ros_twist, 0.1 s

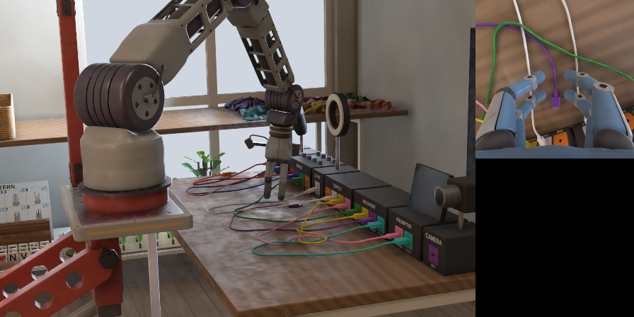R 711 425 42, -11 6 -99, 38 93 1, 29, tips 18 -23 147, 18 23 147, -18 24 146, -18 -23 146. Base. Camera 70 -1402 527, 28 94 -20, 96 -29 -3

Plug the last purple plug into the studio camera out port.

twist: {linear: {x: 0.068, y: -0.011, z: 0.003}, angular: {x: -0.12, y: -0.33, z: 0.24}}
gripper: {position: 0.030}
thumb: {thumb_x: 0.000, thumb_y: 0.000, thumb_z: 0.000}
index: {index_x: 0.000, index_y: 0.000, index_z: 0.000}
middle: {middle_x: 0.000, middle_y: 0.000, middle_z: 0.000}
ring: {ring_x: 0.000, ring_y: 0.000, ring_z: 0.000}
cmd_vel: {linear: {x: 0.000, y: 0.000}, angular: {z: 0.00}}
